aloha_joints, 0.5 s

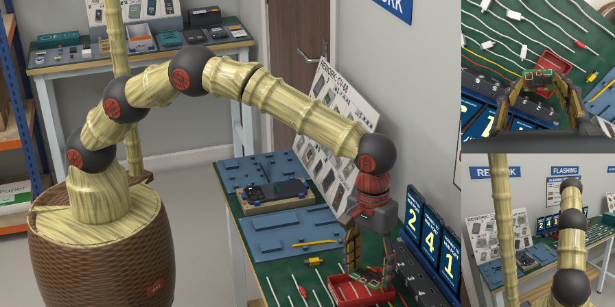R joints -6 42 10 58 0 69 -76, 786 83 881, 0 0 -100, -99 13 0, 71. Torso joints 68. Base. Camera 1297 -932 1782, -57 67 -48, 78 62 -7
[-0.108, 0.734, 0.179, 1.013, 0.002, 1.212, -1.332, 0.54, 0.068, 0.000, 0.000, 0.000]

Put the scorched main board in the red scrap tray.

[-0.119, 0.690, 0.204, 1.067, 0.001, 1.174, -1.636, 0.52, 0.068, 0.000, 0.000, 0.000]
